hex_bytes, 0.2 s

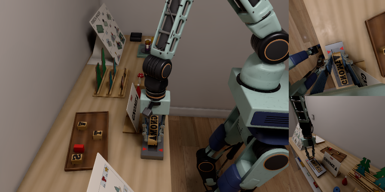R 49 615 634, 0 100 0, -100 0 7, 33. Base. Camera 1489, 2 57 82, 100 -3 0

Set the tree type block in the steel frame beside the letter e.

83B7E985B8008007E1FFF800800800
